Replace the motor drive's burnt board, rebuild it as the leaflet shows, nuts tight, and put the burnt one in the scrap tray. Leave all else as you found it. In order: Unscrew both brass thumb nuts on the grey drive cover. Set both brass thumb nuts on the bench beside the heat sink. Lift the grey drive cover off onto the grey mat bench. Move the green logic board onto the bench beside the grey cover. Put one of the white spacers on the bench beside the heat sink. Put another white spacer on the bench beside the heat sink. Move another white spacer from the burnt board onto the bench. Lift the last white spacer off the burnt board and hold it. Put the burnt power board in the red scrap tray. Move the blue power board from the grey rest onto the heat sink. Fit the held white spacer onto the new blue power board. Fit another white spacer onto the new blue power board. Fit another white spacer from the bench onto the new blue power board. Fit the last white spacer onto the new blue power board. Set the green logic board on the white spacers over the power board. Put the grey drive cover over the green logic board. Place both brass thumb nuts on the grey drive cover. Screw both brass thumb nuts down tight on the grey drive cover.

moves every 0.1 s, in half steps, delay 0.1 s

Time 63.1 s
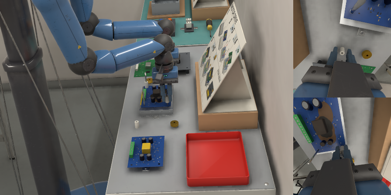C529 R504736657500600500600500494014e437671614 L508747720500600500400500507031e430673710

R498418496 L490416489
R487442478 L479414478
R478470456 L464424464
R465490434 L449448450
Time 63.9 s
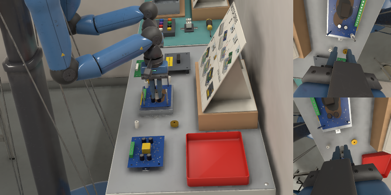C529 R494725638500600501600500494014e423673605 L491723703501600501400501507031e413672711

R486586473 L461520460
R494586487 L480540479
R497576493 L494560494
R499550497 L500564500
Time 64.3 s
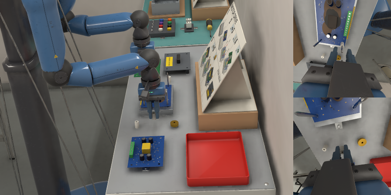C529 R491744632500600500600500494014e418673602 L484730696500600501400500507031e406670716

R501526498 L500556500
R500514500 L498540499
R500508500 L498522499
R500504500 L500510500
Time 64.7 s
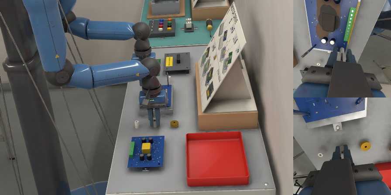C529 R491750632500600500600500494014e419673603 L484741696500600500400500507031e407670715

hold
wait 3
R500500500500500500517 L500498500500500500469
hold
L500500500
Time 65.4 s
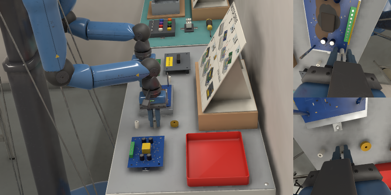C529 R491750632500600500600500494014e419673603 L484741696500600500400500507031e407670715

hold
hold
hold
hold
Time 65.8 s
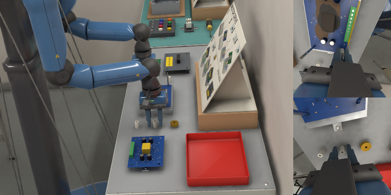C529 R491750632500600500600500494031e419673603 L484741696500600500400500507014e407670715

hold
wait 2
R499478502500500500513 L500468500
R499454502 L500436500
R500430507 L498418499
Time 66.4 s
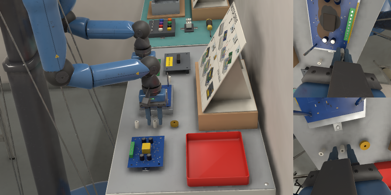C529 R491747632500600500600500494031e419673603 L484736696500600500400500507014e407670715

R501414517 L500416504
R503414537 L502436524
R504426559 L505462550
R506448579 L506482574
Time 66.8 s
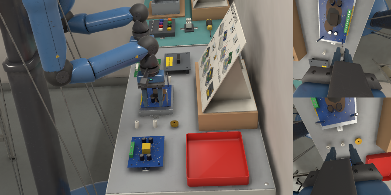C529 R492729638500600500600500494044e419673603 L484721699501600500400501507014e406670715

R507468593 L505494588
R506486597 L504500578
R506502597 L503500556
R507520596 L503500530
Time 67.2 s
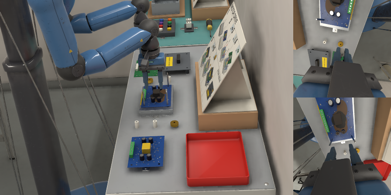C529 R493723658500600500600500494044e428672609 L485720716500600499400500507014e406670707

R505536588
R504558566
R503572542
R501562517
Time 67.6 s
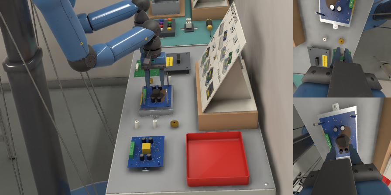C529 R494735676500600499600500494044e437669621 L485720718500600500400500507014e407670706

R501542503
R501526498
R501516498
R500508500
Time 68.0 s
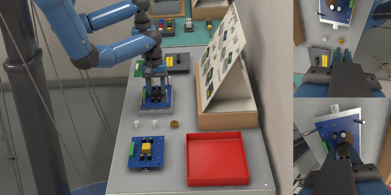C529 R494742676500600500600500494044e438669622 L485720718500600500400500507014e407670706

hold
hold
R498500499
R498500499500500500460
R500500500500500500460
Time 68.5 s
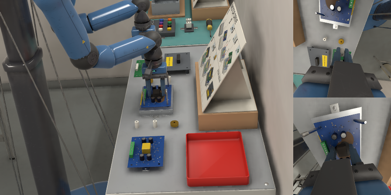C529 R494743676500600500600500494044e438669622 L485720718500600500400500507014e407670706

R500500500500500500460
R500500500500500500463
hold
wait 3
R500468500
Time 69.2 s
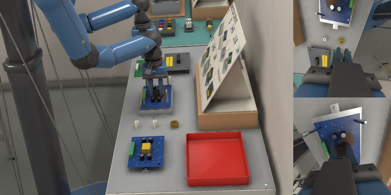C529 R494743676500600500600500494027e438669622 L485720718500600500400500507014e407670706

R500436500
R500416500
R499410495
R498424473
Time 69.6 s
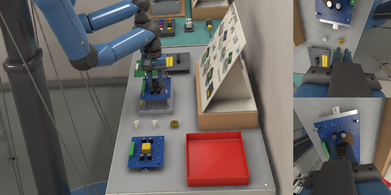C529 R494731676500600500600500494027e437669620 L485720718500600500400500507014e407670706

R498450445
R500476420
R498492403
R498498396
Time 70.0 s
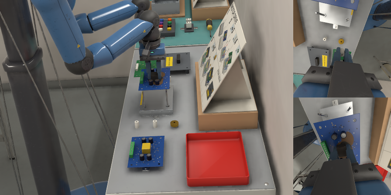C529 R494719666500600500600500494027e433671615 L485720718500600500400500507014e407670706

R500498397
R504500397
R510500399
R518500398
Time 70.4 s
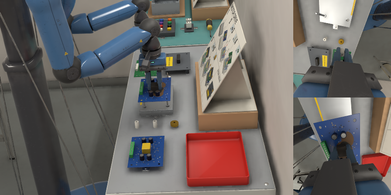C529 R494719643500600501600500494027e424673606 L485720718500600500400500507014e407670706

R525500401
R533500403
R540500403
R549500408
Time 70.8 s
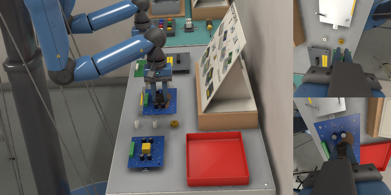C529 R499719621500600501600500494027e422673603 L485720718500600500400500507014e407670706

R556500412498502499500
R563500416
R568498420
R573500423
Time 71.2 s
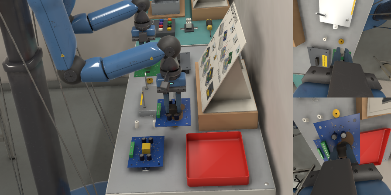C529 R511719601500600501600500493027e432672602 L485720718500600500400500507014e407670706

R577504428
R577514432
R572528436
R561550446
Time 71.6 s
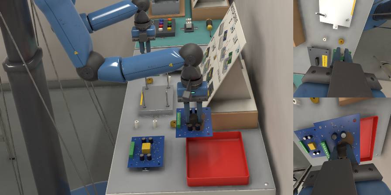C529 R528722583499600501600501493027e452667596 L485720718500600500400500507014e407670706

R548568459
R529572476
R514560488
R507536497
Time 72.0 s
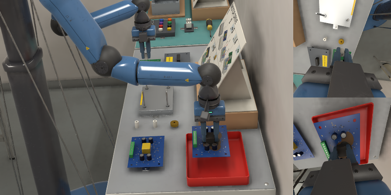C529 R537734576499600500600501493027e460663593 L486720718500600500400500507014e407670706

R502512501
hold
R499500502
hold
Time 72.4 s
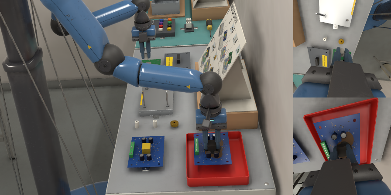C529 R537739575500600500600500493027e462662593 L485720718500600500400500507014e407670706

hold
hold
R500514500
R500532500
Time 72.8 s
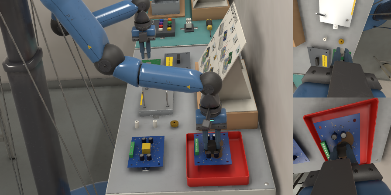C529 R538740575500600500600500493027e462662593 L486720718500600500400500507014e407670706

R500538500
R500534500
R500526500
R500516500
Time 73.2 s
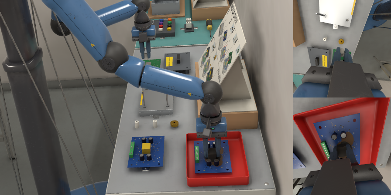C529 R537749576500600500600500493027e465659592 L486720718500600500400500507014e407670706

hold
hold
hold
R498502499500500500517
hold
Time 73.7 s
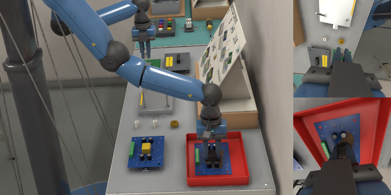C529 R538750575500600500600500493027e466659592 L485720718500600500400500507014e407670706

hold
hold
hold
R500500500
hold
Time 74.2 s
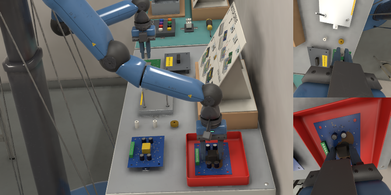C529 R537750575500600500600500493044e466659592 L485720718500600500400500507014e407670706

hold
hold
R500478500
R496456502
R478446505
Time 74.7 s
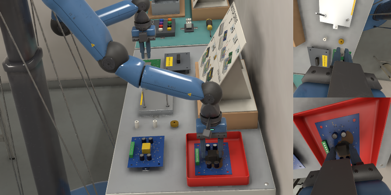C529 R537747575500600500600500493044e465660592 L486720718500600500400500507014e407670706

R452446510
R426460514
R410480518
R401492520
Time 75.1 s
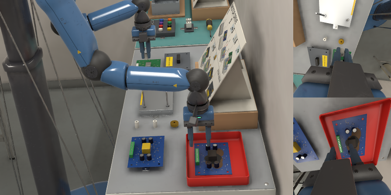C529 R525737578500600500600500493044e450667595 L485720718500600500400500507014e407670706

R401498520
R403502521502498501500
R403502521
R401500520
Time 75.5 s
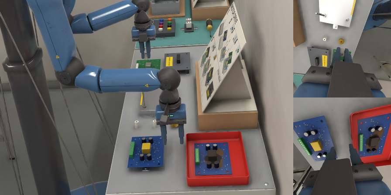C529 R504736582501600500600500494044e429673600 L485720718500600500400500507014e407670706

R406502520
R425508515
R449512511
R474510505
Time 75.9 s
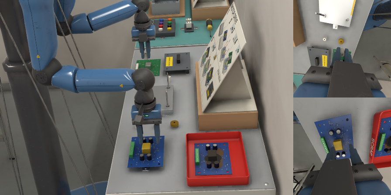C529 R485737586500600500600500494044e409673605 L485720718500600500400500507014e407670706

R493506500
hold
hold
hold
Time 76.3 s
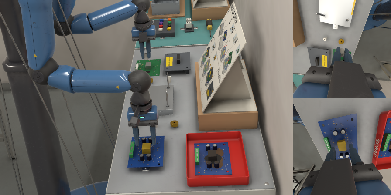C529 R484739586500600500600500494044e406672605 L486720718500600500400500507014e407670706

hold
R499518502
R501536503
R502534501
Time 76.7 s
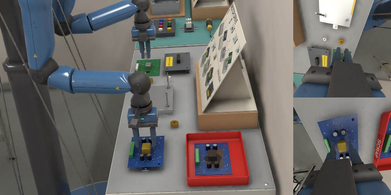C529 R483741587500600500600500494044e406672605 L485720718500600500400500507014e407670706

R500522500
R500512500
hold
hold
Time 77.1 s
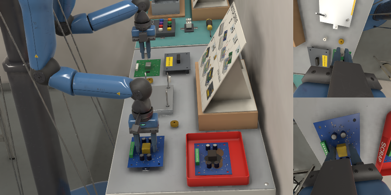C529 R484746587500600500600500494044e407673605 L485720718500600500400500507014e407670706

R500498500500500500460
R500498500500500500460
R500500500500500500460
hold
R500500500500500500470
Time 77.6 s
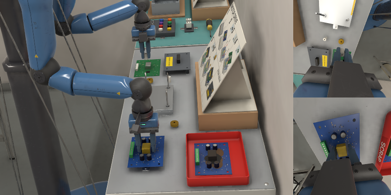C529 R484746587500600500600500494030e407673605 L485720718500600500400500507014e407670706

hold
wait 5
R500496500
R499486502
R500458507
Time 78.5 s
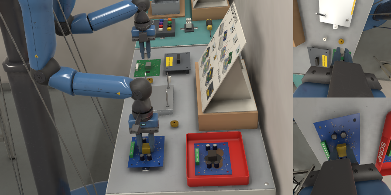C529 R484746587500600500600500494027e407673605 L485720718500600500400500507014e407670706

R501432517
R504422535
R506426555
R509440573
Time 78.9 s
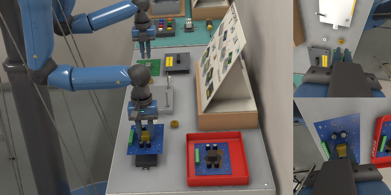C529 R484733591500600500600500494027e405672605 L485720718500600500400500507014e407670706

R511454586
R511466593
R512476596
R512486599
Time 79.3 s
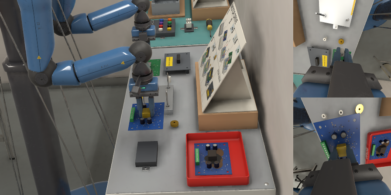C529 R487721612500600500600500494027e409673601 L485720718500600500400500507014e407670706

R512492599
R512494599
R511498601
R511500601
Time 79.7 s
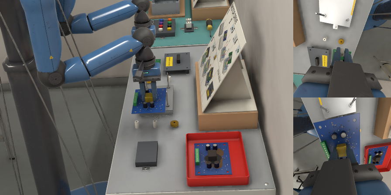C529 R489720633500600500600500494027e418673602 L485720718500600500400500507014e407670706

R512500599
R511498601
R513498602500500500500
R514500600
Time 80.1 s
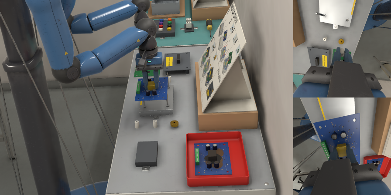C529 R491720652500600500600500494027e426673608 L485720718500600500400500507014e407670706

R512502596
R508506580
R507512558
R505510531
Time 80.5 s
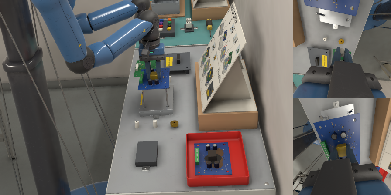C529 R493720672500600499600500494027e435670618 L486720718500600500400500507014e407670706

R502504508
hold
hold
hold
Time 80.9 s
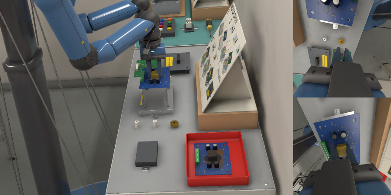C529 R494722676500600500600500494027e437669621 L485720718500600500400500507014e407670706

hold
hold
R500508500
R498514499
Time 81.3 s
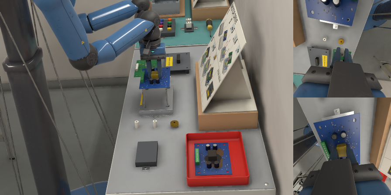C529 R494722676500600500600500494027e437669621 L485720718500600500400500507014e407670706

R498516499
R500514500
R500508500
hold
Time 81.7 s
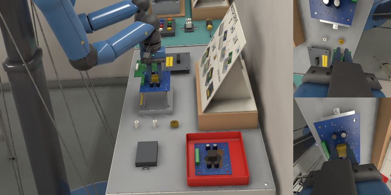C529 R494726676500600500600500494027e437669621 L485720718500600500400500507014e407670706

hold
hold
R500524500
R500550500
R500562500
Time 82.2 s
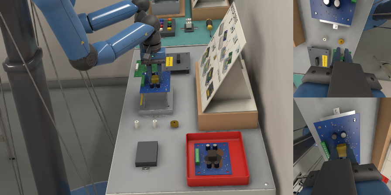C529 R494730676500600500600500494027e437669621 L485720718500600500400500507014e407670706

R500560500
R500546500
R500528500500500500517
hold
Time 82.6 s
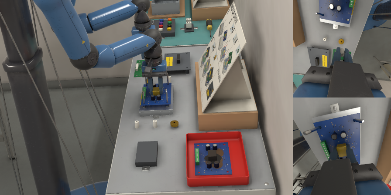C529 R494741676500600500600500494027e438669621 L486720718500600500400500507014e407670706

hold
R500500500
hold
hold
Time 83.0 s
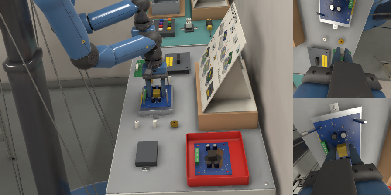C529 R494743676500600500600500494044e438669622 L485720718500600500400500507014e407670706

hold
R498478499500500500487 L498492476
R498456496 L496486449
R498444480 L493490423
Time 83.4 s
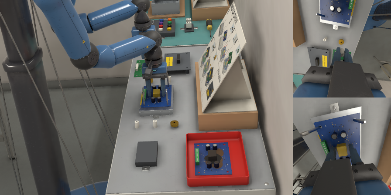C529 R494741676500600500600500494044e438669621 L485719716500600500400500507014e406670707

R497442456 L493498411
R495458431 L495512424
R494476414 L496522446
R495492405 L499516471
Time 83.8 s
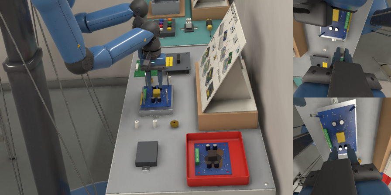C529 R494729668500600500600500494031e433671615 L484719700500600501400500507014e406670714

R495500405 L501506491
R493508407500500500500 L500502500
R493518411
R494538421
